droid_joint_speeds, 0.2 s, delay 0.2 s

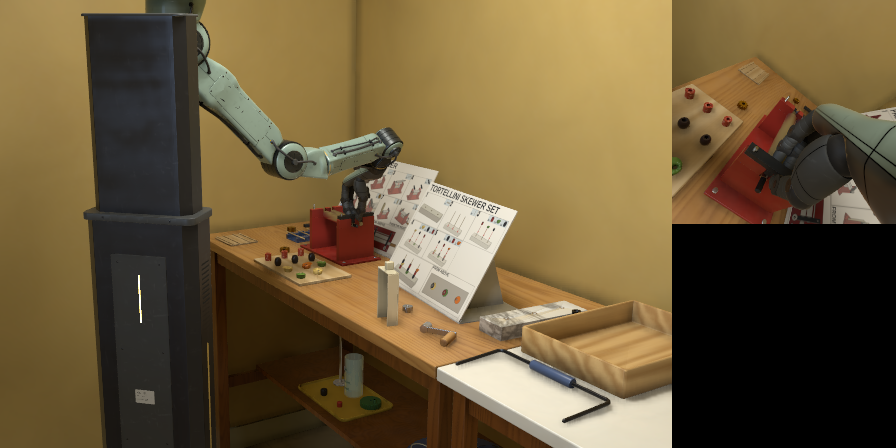R joints 42 38 62 38 -97 -82, 613 -314 986, 1 2 -100, 70 72 2, 15, tips 20 39 148, 31 73 150, 9 72 150, -13 51 67. Torso joints 776. Base. Camera -1750 -801 1523, 95 22 -23, 23 -97 1

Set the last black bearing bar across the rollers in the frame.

[0.00, -0.01, 0.04, 0.00, -0.03, 0.02, 0.75, 0.000, 0.000, 0.000, 0.000, 0.000, 0.000, -0.003, 0.005, -0.001, 0.000, -0.003, 0.016, 0.000, 0.000, 0.000, 0.00]
